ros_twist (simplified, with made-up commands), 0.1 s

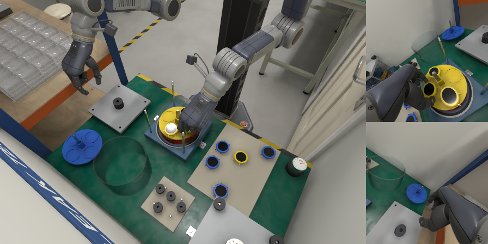R 559 -205 173, 0 9 -100, 100 -1 0, 22, tips 15 21 125, 15 72 126, 6 44 74, -10 40 66, -21 40 59. L 464 96 83, -1 -14 -99, -99 11 0, 26, tips 15 -19 124, 15 -74 125, 6 -45 64, -10 -43 57, -22 -42 52. Base. Camera 783 305 691, -44 -32 -84, -56 83 -2

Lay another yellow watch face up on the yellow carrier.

right_twist: {linear: {x: 0.000, y: 0.000, z: 0.000}, angular: {x: 0.00, y: 0.00, z: 0.00}}
right_gripper: {position: 0.022}
right_thumb: {thumb_x: 0.000, thumb_y: 0.000, thumb_z: 0.000}
right_index: {index_x: 0.000, index_y: 0.000, index_z: 0.000}
right_middle: {middle_x: 0.000, middle_y: 0.000, middle_z: 0.000}
right_ring: {ring_x: 0.000, ring_y: 0.000, ring_z: 0.000}
right_little: {little_x: 0.000, little_y: 0.000, little_z: 0.000}
left_twist: {linear: {x: 0.000, y: 0.000, z: 0.000}, angular: {x: 0.00, y: 0.00, z: 0.00}}
left_gripper: {position: 0.011}
left_thumb: {thumb_x: -0.008, thumb_y: 0.039, thumb_z: 0.010}
left_index: {index_x: -0.006, index_y: -0.044, index_z: 0.011}
left_middle: {middle_x: 0.000, middle_y: 0.000, middle_z: 0.000}
left_ring: {ring_x: 0.000, ring_y: 0.000, ring_z: 0.000}
left_little: {little_x: 0.000, little_y: 0.000, little_z: 0.000}
cmd_vel: {linear: {x: 0.000, y: 0.000}, angular: {z: 0.00}}
